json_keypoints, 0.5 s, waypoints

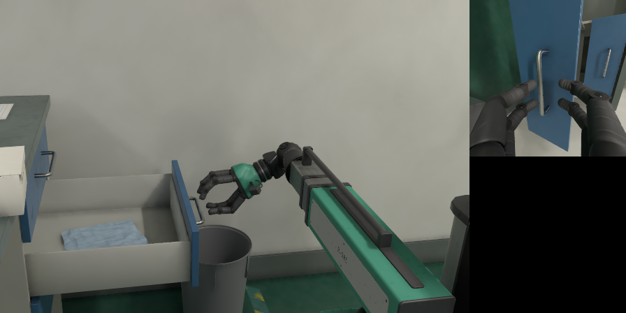R 293 -602 528, 88 4 -47, 47 2 88, 34, tips 18 -25 147, 18 25 146, -18 25 147, -18 -26 146. Camera 459 675 1180, -17 -91 -38, -99 16 4
{"arm": {"points": [187.6, -607.4, 584.5, 280.8, -602.9, 504.3, 306.1, -601.7, 552.0], "thumb": [18.2, -24.8, 146.8], "index": [18.4, 25.3, 146.5], "middle": [-18.4, 25.0, 147.0], "ring": [-18.4, -25.5, 146.3]}}

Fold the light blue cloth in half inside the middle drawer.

{"arm": {"points": [176.3, -607.8, 681.9, 274.9, -602.8, 608.6, 296.7, -601.9, 657.7], "thumb": [18.2, -24.9, 146.8], "index": [18.4, 24.7, 146.3], "middle": [-18.4, 24.8, 147.1], "ring": [-18.4, -25.4, 146.4]}}
